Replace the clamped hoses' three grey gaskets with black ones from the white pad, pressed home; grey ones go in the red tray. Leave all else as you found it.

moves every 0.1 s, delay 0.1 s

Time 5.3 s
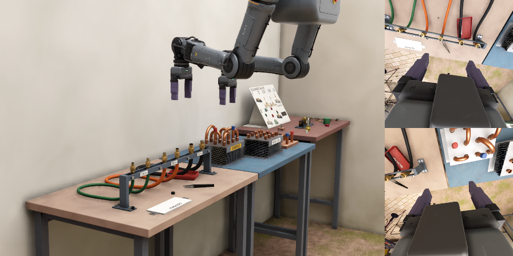C509 R544574872500600500551500586094e612527813 L490560792500600500551500586094e542522720

hold
B504498497
B515494491
B529488483
B541482476
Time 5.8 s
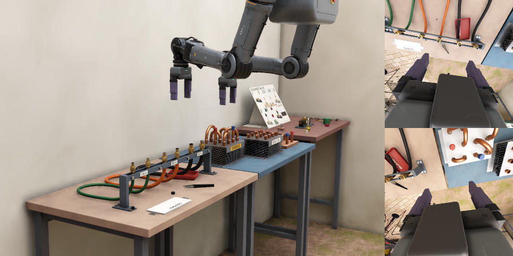C509 R543574878500600500553500585094e610527818 L487560800500600500553500585094e538522727

B548479472
B551478470
B548479471
B541482475
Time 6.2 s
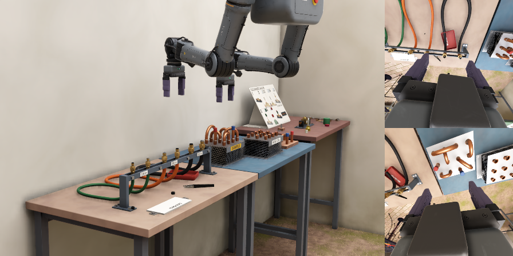C509 R542574900500600500560500580094e604527832 L480560827500600500560500580094e527522746

B530487482
B516494490
hold
hold
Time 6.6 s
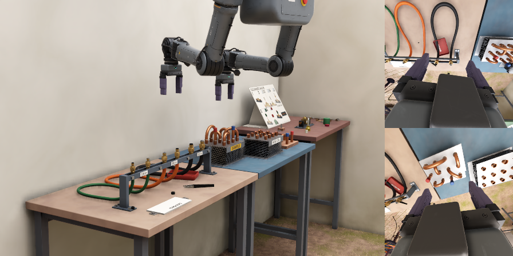C509 R542574913500600500563500577094e601527844 L477560843500600500563500577094e518522763

hold
hold
hold
hold
R500502500 L500502500
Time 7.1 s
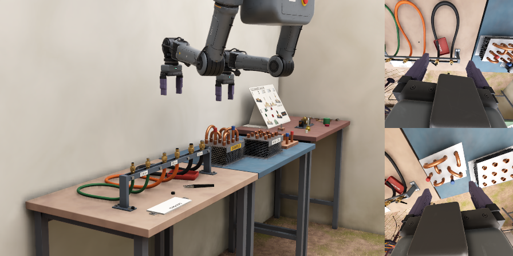C509 R543574912500600500563500577094e601527843 L477560841500600500563500577094e518522763

R500508500e500508500 L500508500e500508500
R500517500e500517500 L500517500e500517500
R500523499e500522500 L500523499e500522500
R500525500e500521500 L500525500e501522500
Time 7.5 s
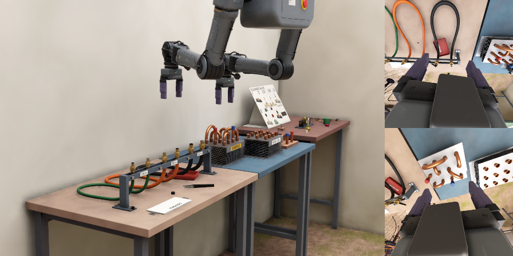C509 R543579912500600500563500577094e601531843 L477566842500600500563500577094e518525763

R500523500e500521500 L500524500e500521500
R500521500e500521500 L501521500e500521500
R500517500e500521500 L500516500e499520500
R500510500e500516500 L500509500e499515501
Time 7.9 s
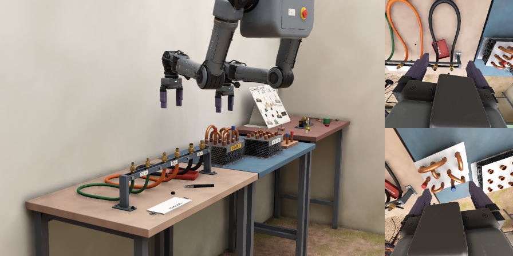C509 R543590912500600500563500577094e601542843 L477576841500600500563500577094e519537762

hold
hold
hold
L500501500
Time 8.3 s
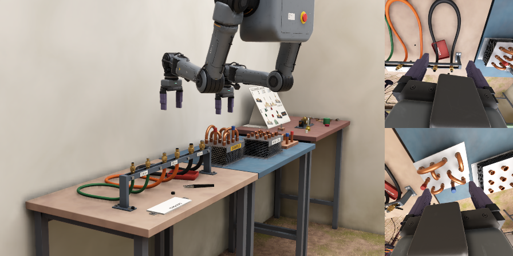C509 R542591912500600500563500577094e601544843 L477577842500600500563500577094e518539763

R500500500 L500501500500500500460
L503501499500500500460
L507502497500500500460
L514507493
L522513490500499500460
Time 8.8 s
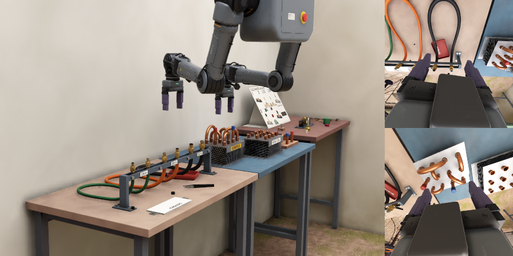C509 R542591912500600500563500577094e601544844 L479578841500600500563500578078e519539762

L529520487500496500460
L533526486500494500461
L533529485500494500500
L532530486500495500500
